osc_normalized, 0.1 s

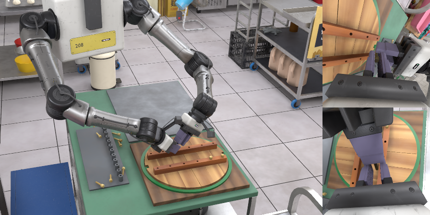R 560 112 986, -1 71 -71, 100 0 -1, 20. L 560 142 1006, 0 -64 -77, 0 -77 64, 11. Base. Camera 1705 -666 1982, -73 46 -51, 52 85 1

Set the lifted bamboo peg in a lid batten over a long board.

[-0.002, -0.040, 0.041, 0.000, 0.000, 0.000, 0.58, -0.001, 0.018, 0.021, 0.000, 0.000, 0.000, 0.99, 0.000, 0.000, 0.000]
